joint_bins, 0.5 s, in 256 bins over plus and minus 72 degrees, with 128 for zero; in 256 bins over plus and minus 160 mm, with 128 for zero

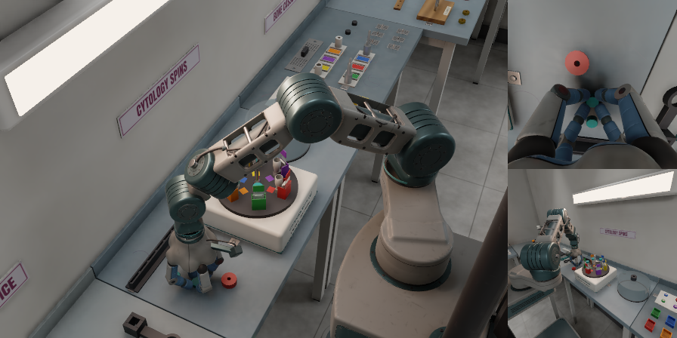R joints 69 -110 54 79 0 47 -14, 472 152 19, 0 0 -100, 57 82 0, 19, tips 0 -19 157, 19 0 157, 0 19 157, -19 0 157. Torso joints 592. Base. Camera 25 736 1055, 33 -64 -69, -89 -45 -1

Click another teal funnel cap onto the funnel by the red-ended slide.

131 125 128 125 128 131 128 6 128 128 128 128 128 128 128 128 128 128 128 128 129 128 128 128
